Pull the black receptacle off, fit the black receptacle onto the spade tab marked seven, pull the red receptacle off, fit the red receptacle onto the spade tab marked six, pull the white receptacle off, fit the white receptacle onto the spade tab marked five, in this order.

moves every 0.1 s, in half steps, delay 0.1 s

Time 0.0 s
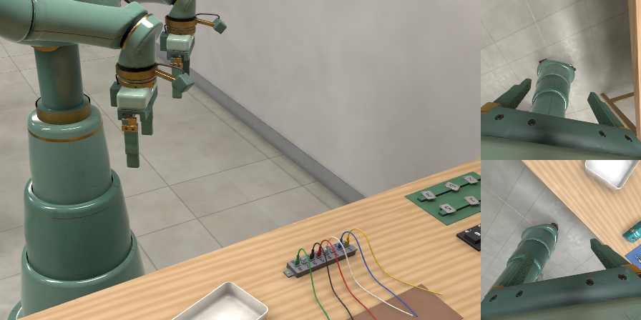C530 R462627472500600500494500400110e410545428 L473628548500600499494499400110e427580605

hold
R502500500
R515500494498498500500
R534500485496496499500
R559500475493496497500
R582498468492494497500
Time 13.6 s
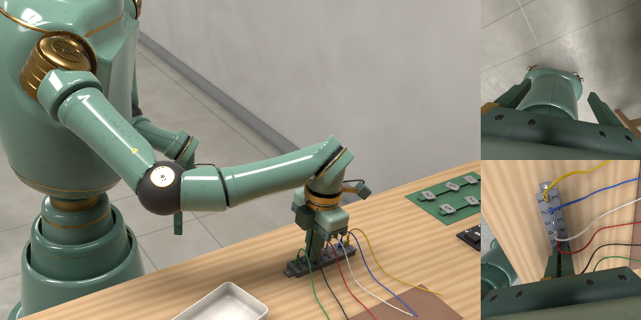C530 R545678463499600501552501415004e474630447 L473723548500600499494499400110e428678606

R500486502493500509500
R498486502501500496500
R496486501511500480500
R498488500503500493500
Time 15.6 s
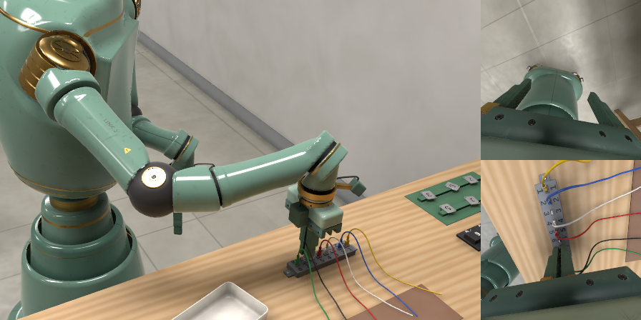C530 R541675460500600501552501415004e472629444 L473723548500600499494499400110e428678606

hold
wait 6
R498502500
R498506500
R500508500
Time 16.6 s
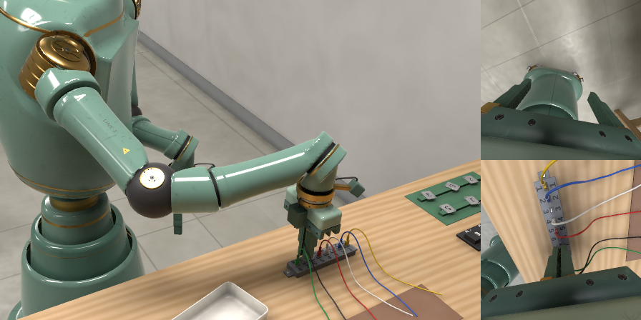C530 R541675460499600501552501415004e471630443 L473723548500600499494499400110e428678606

R500508500
R498508500
R498510500
R498514500
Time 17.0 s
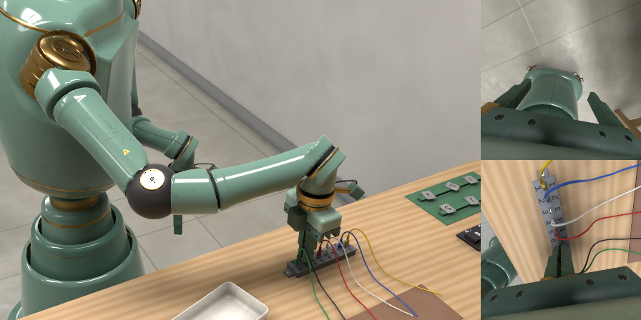C530 R541677460500600501552501415004e471630443 L473723548500600499494499400110e428678606

R498516500
R498516500
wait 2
R498512500
R498508500e499510504
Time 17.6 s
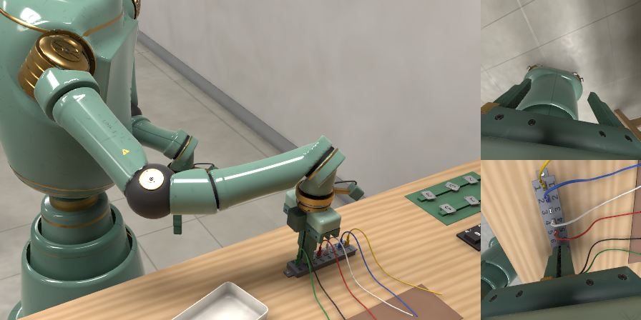C530 R541677460500600501552501415004e471631444 L473723549500600499494499400110e429678606

R498502500
hold
hold
R498502500500500500510
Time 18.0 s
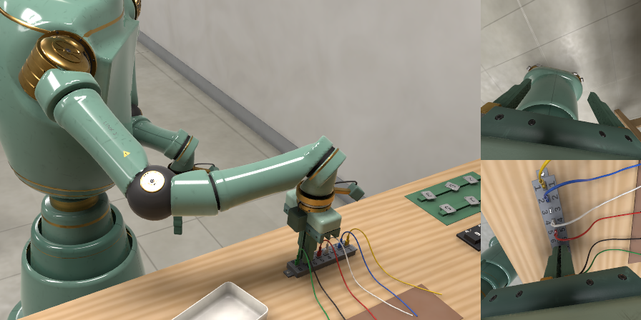C530 R541677460500600501552501415004e471631444 L473723548500600499494499400110e428678606

R498502500500500500506
hold
hold
R498496500
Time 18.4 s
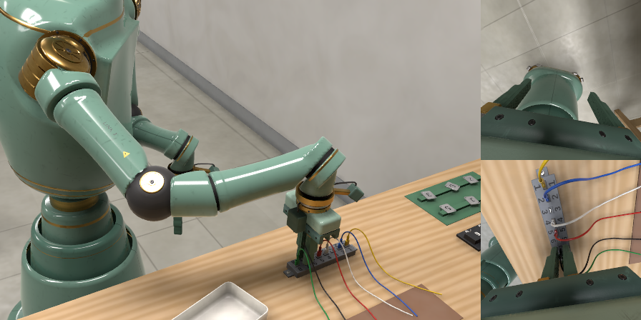C530 R541677460500600501552501415009e471632444 L473723548500600499494499400110e428678606

R500484502
R500472502
R500468500
R498476500
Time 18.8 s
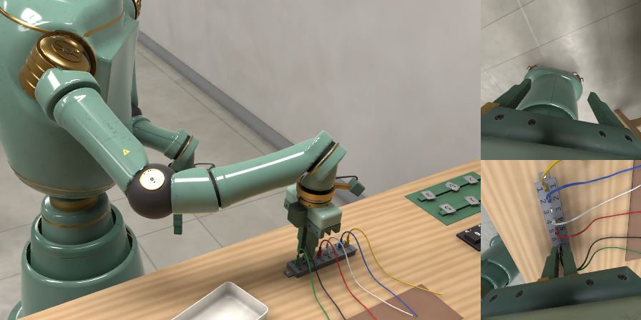C530 R541674460500600501552501415010e471630443 L473723548500600499494499400110e428678606

R500486500
hold
hold
R498498500500500500497
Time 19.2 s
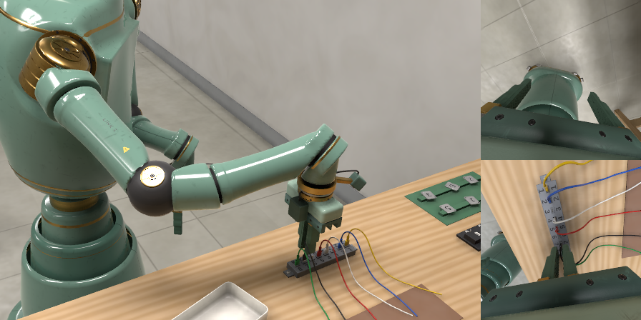C530 R541671460500600501552501415010e472628443 L473723548500600499494499400110e428678606

hold
hold
hold
hold
